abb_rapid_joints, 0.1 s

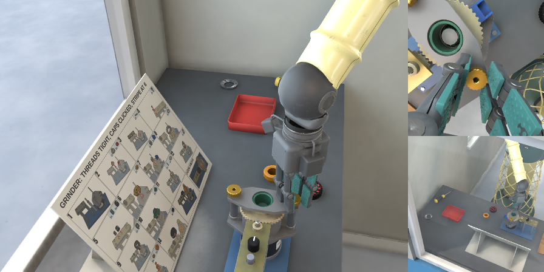R joints 130 -2 27 94 -29 -42 105, 763 29 173, 0 0 -100, -90 -44 0, 23. Torso joints 732. Base. Camera 845 585 760, 11 -77 -63, -99 -10 -5
MoveAbsJ [129.9,-2.1,26.6,93.9,-29.0,-42.2,105.2], vmax, fine, tool0;
g_MoveTo 23.1;
Set_torso [732.2];
Set_base [0.0,0.0,0.0];

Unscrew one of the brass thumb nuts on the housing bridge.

MoveAbsJ [127.1,2.5,31.8,93.5,-37.6,-45.6,83.4], vmax, fine, tool0;
g_MoveTo 0.0;
